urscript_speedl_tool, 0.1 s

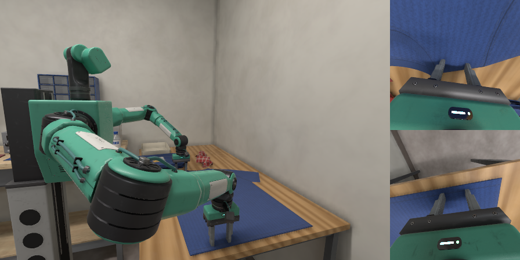R 90 459 557, 0 100 0, -96 0 -28, 50. L -88 458 1157, 0 100 0, -96 0 -28, 50. Base. Camera 477, 0 15 99, 100 -1 0

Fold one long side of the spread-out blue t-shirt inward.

speedl(in_tool([0.000, -0.004, 0.007, 0.00, 0.00, 0.00]), a=5) # right
rq_move(138) # right
speedl(in_tool([0.000, 0.000, 0.007, 0.00, 0.00, 0.00]), a=5) # left
rq_move(140) # left
set_base([0.000, 0.000, 0.00])
